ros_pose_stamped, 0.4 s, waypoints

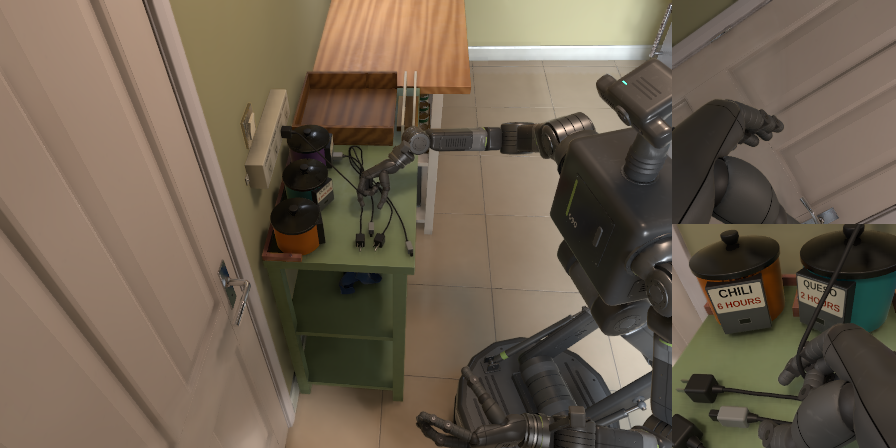R 454 -418 906, 28 62 -73, 91 -41 1, 22, tips 15 21 125, 15 72 125, 5 43 74, -11 40 66, -21 39 60. L 476 299 1141, 55 -82 16, -83 -56 -2, 96, tips 15 12 123, 21 -106 124, 4 -106 125, -13 -107 122, -28 -104 102. Base. Camera 675 698 2056, -7 -68 -73, -98 18 -7
right_pose: {position: {x: 0.4537, y: -0.4178, z: 0.9056}, orientation: {x: -0.780, y: -0.507, z: -0.310, w: 0.195}}
right_gripper: {position: 0.0216}
right_thumb: {thumb_x: 0.0151, thumb_y: 0.0212, thumb_z: 0.1247}
right_index: {index_x: 0.0153, index_y: 0.0724, index_z: 0.1254}
right_middle: {middle_x: 0.0054, middle_y: 0.0432, middle_z: 0.0739}
right_ring: {ring_x: -0.0107, ring_y: 0.0402, ring_z: 0.0662}
right_little: {little_x: -0.0214, little_y: 0.0390, little_z: 0.0602}
left_pose: {position: {x: 0.4762, y: 0.2986, z: 1.1413}, orientation: {x: 0.569, y: -0.310, z: 0.677, w: 0.349}}
left_gripper: {position: 0.0960}
left_thumb: {thumb_x: 0.0150, thumb_y: 0.0120, thumb_z: 0.1231}
left_index: {index_x: 0.0211, index_y: -0.1056, index_z: 0.1242}
left_middle: {middle_x: 0.0040, middle_y: -0.1062, middle_z: 0.1253}
left_ring: {ring_x: -0.0126, ring_y: -0.1069, ring_z: 0.1215}
left_little: {little_x: -0.0281, little_y: -0.1044, little_z: 0.1022}
base: {forward: 0.0000, left: 0.0000, turn_left: 0.000}

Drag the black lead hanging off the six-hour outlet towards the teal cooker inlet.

right_pose: {position: {x: 0.4453, y: -0.4376, z: 0.9047}, orientation: {x: -0.830, y: -0.432, z: -0.310, w: 0.169}}
right_gripper: {position: 0.0263}
right_thumb: {thumb_x: 0.0151, thumb_y: 0.0163, thumb_z: 0.1247}
right_index: {index_x: 0.0160, index_y: 0.0722, index_z: 0.1255}
right_middle: {middle_x: 0.0064, middle_y: 0.0434, middle_z: 0.0741}
right_ring: {ring_x: -0.0098, ring_y: 0.0406, ring_z: 0.0655}
right_little: {little_x: -0.0211, little_y: 0.0392, little_z: 0.0597}
left_pose: {position: {x: 0.4763, y: 0.2993, z: 1.1411}, orientation: {x: 0.569, y: -0.310, z: 0.677, w: 0.349}}
base: {forward: 0.0000, left: 0.0004, turn_left: 0.000}
